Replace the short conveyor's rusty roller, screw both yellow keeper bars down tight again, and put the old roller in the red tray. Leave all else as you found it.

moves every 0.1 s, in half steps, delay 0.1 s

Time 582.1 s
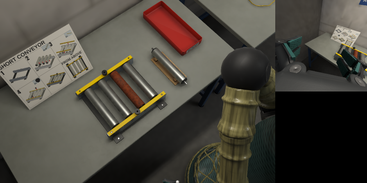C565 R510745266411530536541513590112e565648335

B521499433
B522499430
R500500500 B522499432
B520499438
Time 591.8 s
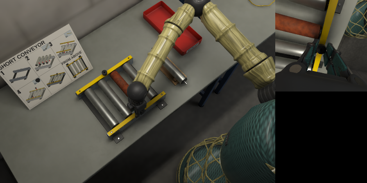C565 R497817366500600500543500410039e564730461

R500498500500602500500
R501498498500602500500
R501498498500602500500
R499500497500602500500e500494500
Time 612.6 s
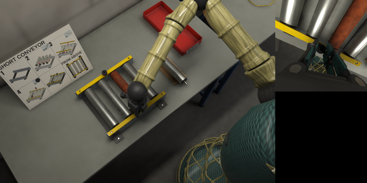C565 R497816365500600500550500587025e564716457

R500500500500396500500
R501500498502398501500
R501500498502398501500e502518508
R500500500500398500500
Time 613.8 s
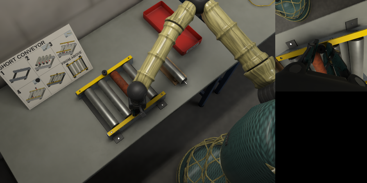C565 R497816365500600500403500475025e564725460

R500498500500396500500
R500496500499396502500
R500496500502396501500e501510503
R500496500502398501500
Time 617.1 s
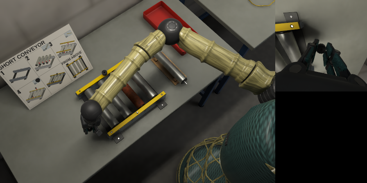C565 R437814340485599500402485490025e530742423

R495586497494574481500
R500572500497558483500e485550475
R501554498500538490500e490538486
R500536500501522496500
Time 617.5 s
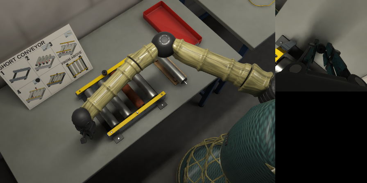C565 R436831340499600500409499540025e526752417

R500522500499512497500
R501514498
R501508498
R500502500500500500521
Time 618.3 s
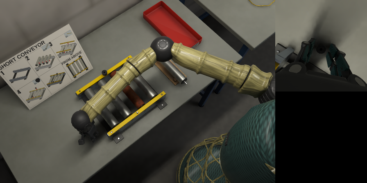C565 R436836339500600500412500547046e526754417

hold
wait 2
R500488500
R500474500502504501500
R500454500501522506500
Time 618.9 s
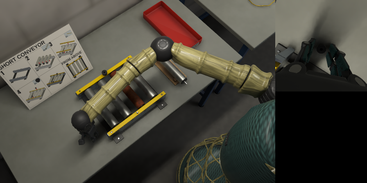C565 R436834339500600500412500548046e526753417

R500438500500544510500
R501420503497566515500
R500410507495582518500
R504420522491588520500e526452540
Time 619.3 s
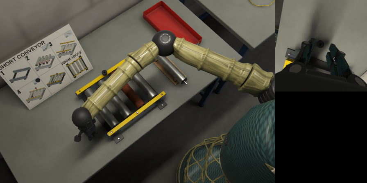C565 R436820340491600501437494577046e529741421

R507434539488590521500e536464554
R510452560483592522500e544472564
R513466577480592522500e555484576
R517478592475592522500
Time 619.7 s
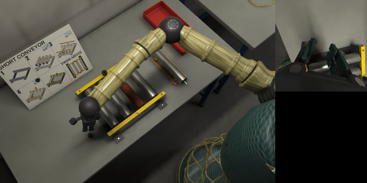C565 R437807350475597502502498600046e538735435

R520488598472592520500
R521494604470592516500
R521498604468590507500
R521500604467590499500e554522556
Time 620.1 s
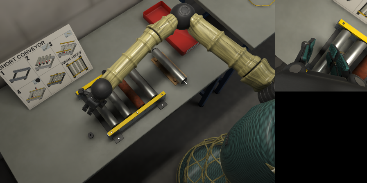C565 R442804372464593504564522574046e552736452

R521502604467590492500e549522548
R521504607469592486500e543516539
R523504605471592482500e533514530
R523506601476590479500
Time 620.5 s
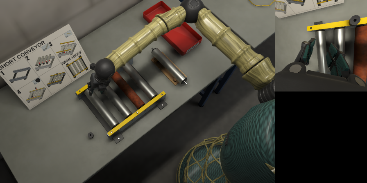C565 R446804395473596503596527509046e562741462

R523506598479590474500
R519506588486580474500
R515504571491566477500
R511502551495548482500
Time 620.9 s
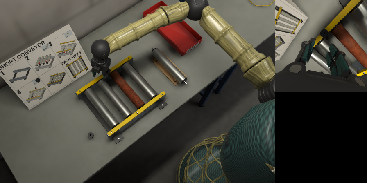C565 R451806416492600501584507447046e565741464

R507500532499530487500
R504500515500516493500e497504498
Re500506500
hold
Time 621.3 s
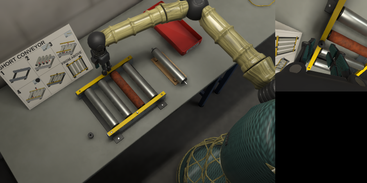C565 R452806422500600500572500430046e565741464

hold
hold
hold
R500502500500500500497
R501508498
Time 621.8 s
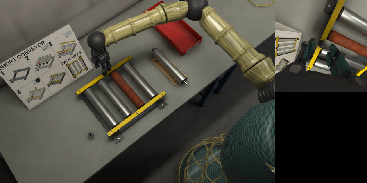C565 R452806422500600500572500431046e565741464

R501516498500502500500
R501526496
R501536496500502500500
R501534496500502500500
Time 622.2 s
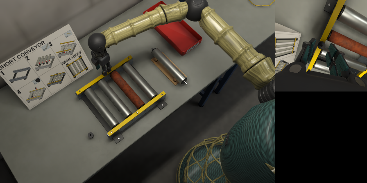C565 R452811422500600500571500430043e565743464

R502528497500502500500
R501520498
R500516500500500500460
R500508500500500500460
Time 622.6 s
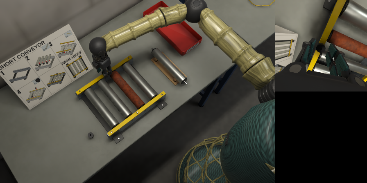C565 R452816421500600500570500429042e564745464

R501502498500500500463
hold
R501498498500494500500
R501498498502458501500
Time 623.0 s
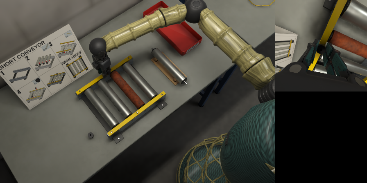C565 R452817421500600500571500429025e564746464

R501498498502420501500e502506501
R501498498502402501500
R501498498502398501500
R501498498502398501500
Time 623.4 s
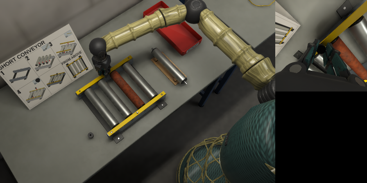C565 R452817421500600500598500480025e564746464

R501498498502398501500e503506502
R501498498502400501500
R501498498502400501500
R501498498500398500500
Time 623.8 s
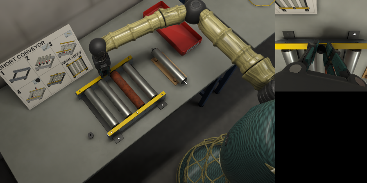C565 R452817421500600500585499553025e564747464

R501498498500398500500e505510503
R501498498500400500500
R501498498500400500500
R501498498500398500500
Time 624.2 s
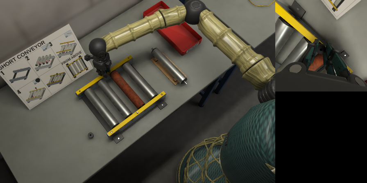C565 R452817421500600500525500597025e564748464

R501498498500398500500
R501498498501400503500e505506503
R501498498501400503500
R503498499500400500500
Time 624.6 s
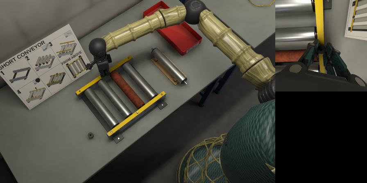C565 R452817421500600500451500587025e565749464

R501498498500400500500
R501498498502400501500e499506502
R501498498502400501500
R501498498502400501500
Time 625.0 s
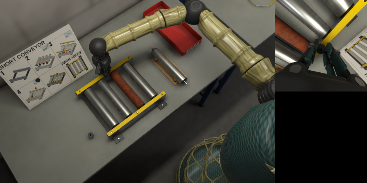C565 R452817421500600500404500529025e564749464

R501498498502398501500e500506500
R501498498502400501500
R501498498502400501500
R501498498502400501500
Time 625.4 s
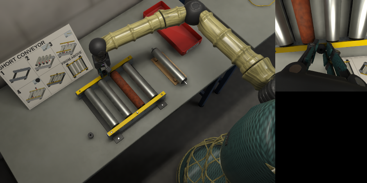C565 R452817421501600500411500455025e564750464

R501498498502400501500e503508502
R501498498500400500500
R501498498500400500500
R501498498500400500500
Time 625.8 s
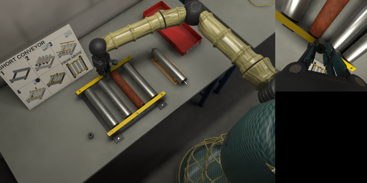C565 R452817421500600500467500406025e564750464

R501498498500410500500
R501498498500444500500
hold
hold
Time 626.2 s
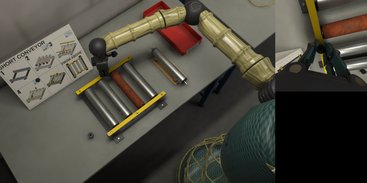C565 R452817421501600500519500402025e564750464

R501498498499506502514
R501498498500542500500e502506501
R501498498500582500500
R500500500500600500500
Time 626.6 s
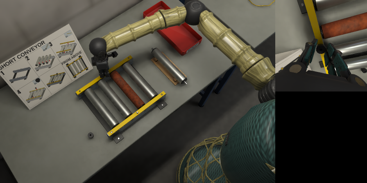C565 R452817421500600500497500400039e564750464

R500498500500604500500
R500500500500604500500e500502500
R498500499498602499500
R500500500498602499500
